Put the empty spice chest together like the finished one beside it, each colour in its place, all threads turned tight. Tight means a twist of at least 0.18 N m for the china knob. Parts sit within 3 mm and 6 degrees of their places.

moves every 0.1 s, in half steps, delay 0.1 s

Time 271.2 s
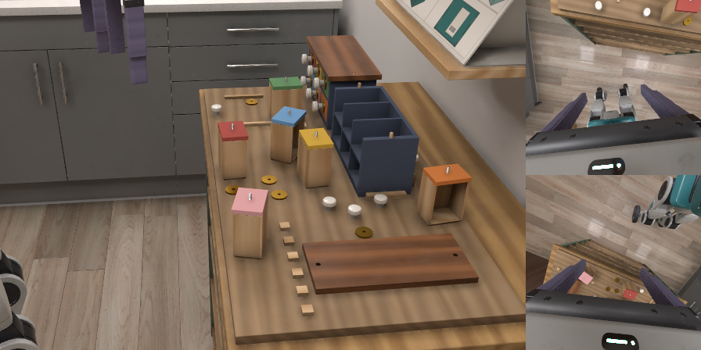C530 R449597498500600500459500591128e383546466 L414618588500600500541500409128e373564650

hold
B500500497
B500500488
B500500476
L500500498 B500500465
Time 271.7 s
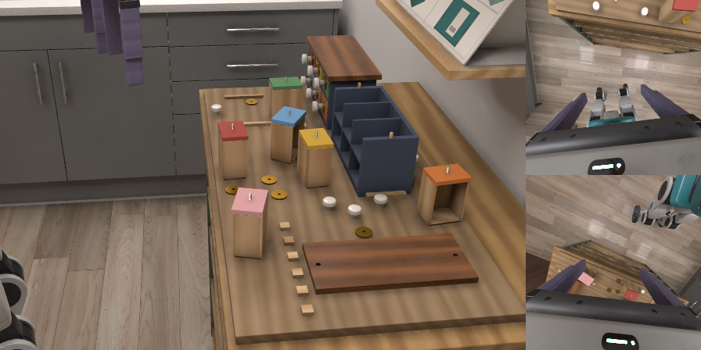C530 R446597494500600500462500593128e379546464 L415618585500600500538500407128e376564648

R499500496 B500500455
L500500498 B500500446
B500500438
B500500432
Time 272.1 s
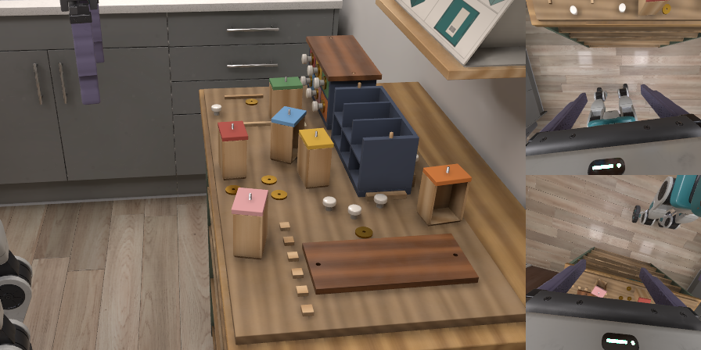C530 R433597474500600500478500598128e362546456 L417618570500600500523500403128e389564638

B500500427
R498500500 B500500424
B500500424
B500500425
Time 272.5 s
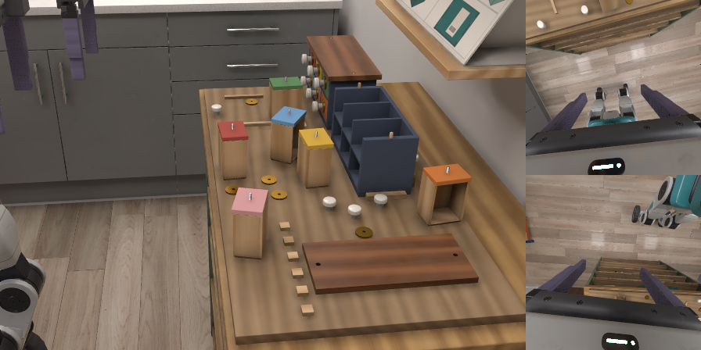C530 R409597452500600500501500600128e336546450 L416618548500600500500500400128e404564621

L500500500 B500500428
B500500433
B500500439
B500500447
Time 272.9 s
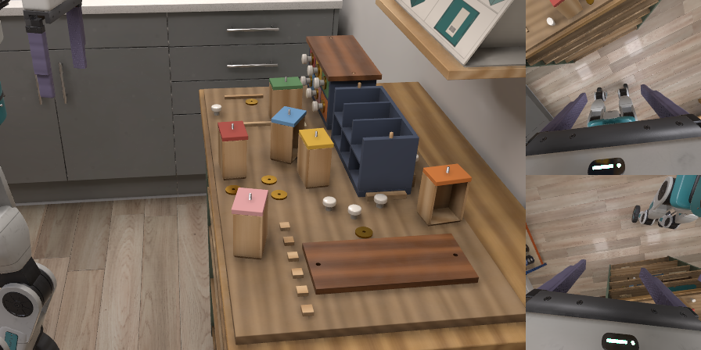C530 R384597436500600500522500598128e312546450 L410618529500600500479500402128e414564603

R502500500 B500500456
B500500467
B500500478
L502500502 B500500490
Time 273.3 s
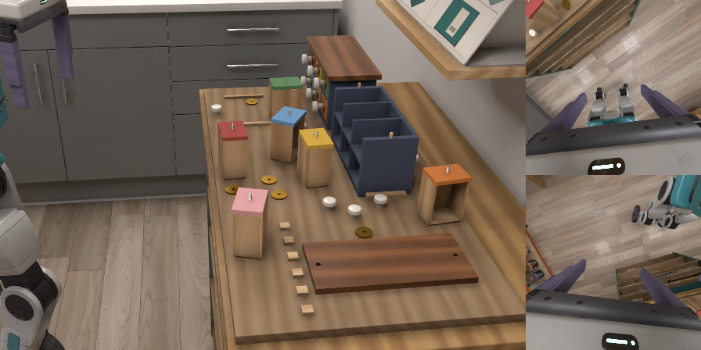C530 R370597431500600500532500595128e300546452 L406618520500600500468500405128e418564593

R504500503 B503500498
B512500501
B523500500
R505502497 L504502499 B533500500
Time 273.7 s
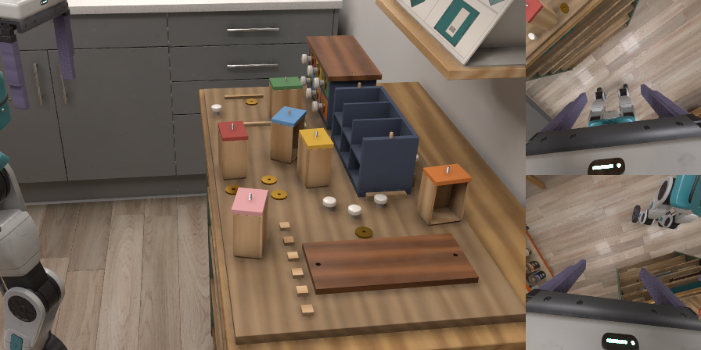C530 R374597429500600500532500595128e304546450 L410618519500600500468500405128e423564591

B542500500
B550500500
B556500500
B561500500
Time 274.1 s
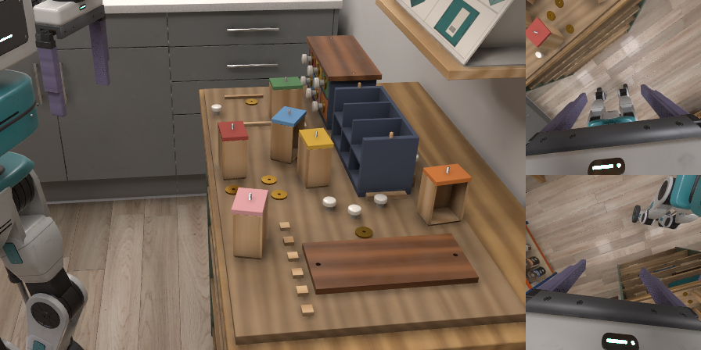C530 R394597422500600500532500595128e324546444 L430618512500600500468500405128e443564585

B564500500
B566500500
B565500500
B563500500
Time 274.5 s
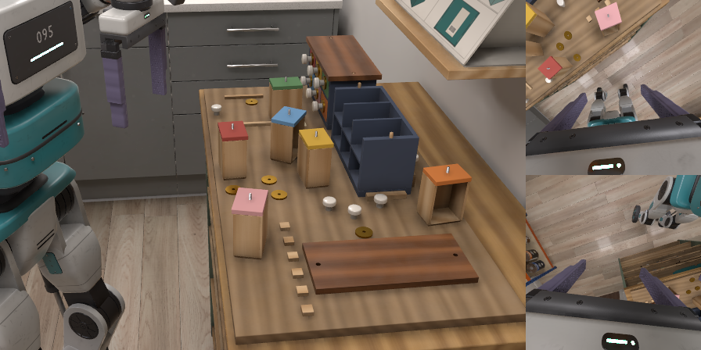C530 R422597413500600500532500595128e352546434 L458618503500600500468500405128e471564576

B559500500
B554500500
B547500500
B539500500
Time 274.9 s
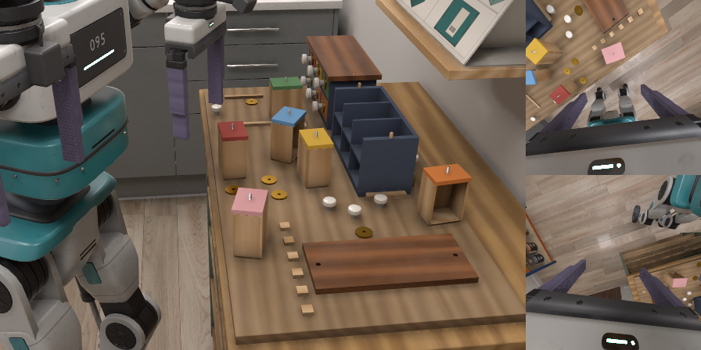C530 R445597405500600500532500595128e375546427 L481618495500600500468500405128e494564568

B530500500
B520500500
B509500500
B502500505
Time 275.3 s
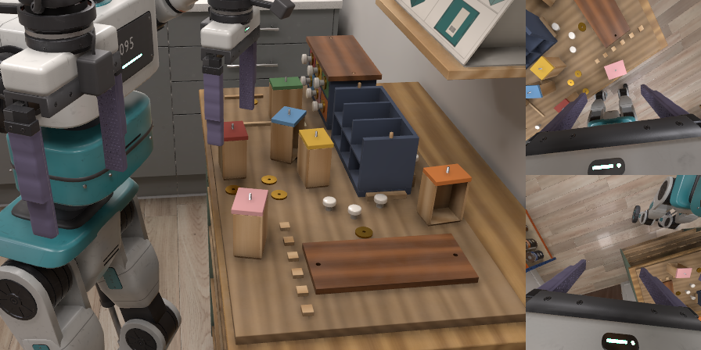C530 R455597402500600500532500595128e384546423 L491619491500600500468500405128e503564565

B499500517
B499500533
R506500503 B500500547
L504500503 B501500557
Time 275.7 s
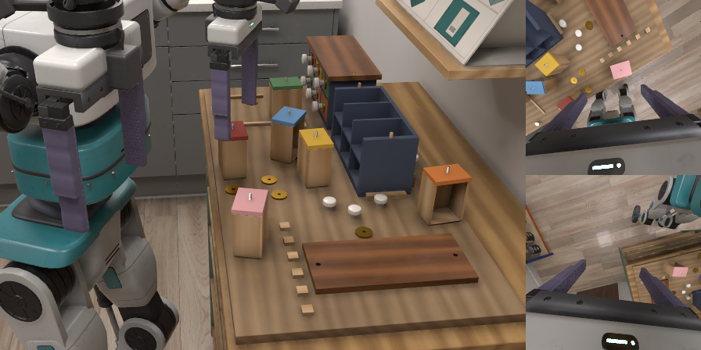C530 R466597407500600500523500597128e394546422 L493618499500600500477500403128e499564573

B501500565
R500500500 B500500570
B500500570
B500500566
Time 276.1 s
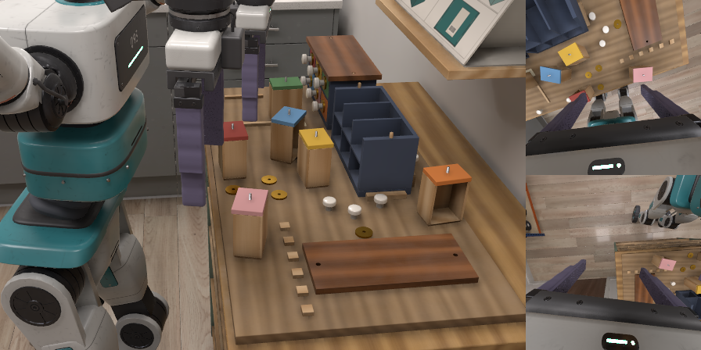C530 R492597422500600500503500600128e418545422 L499618518500600500498500400128e490564592

R500500500 B500500559
B500500550
B500500537
R498500498 B500500522
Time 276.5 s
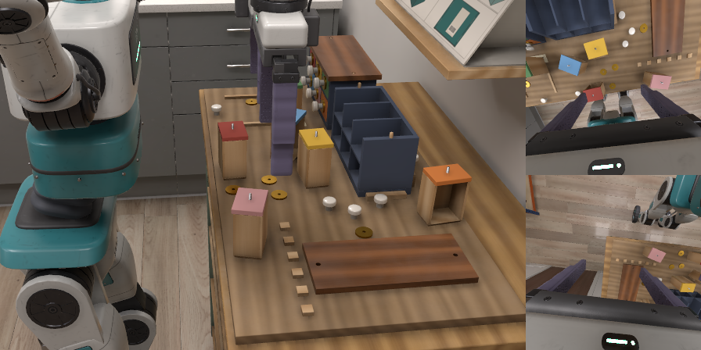C530 R509597437500600500487500599128e436545425 L501618533500600500513500401128e480564604

hold
L499500496
R498500498
L500500500
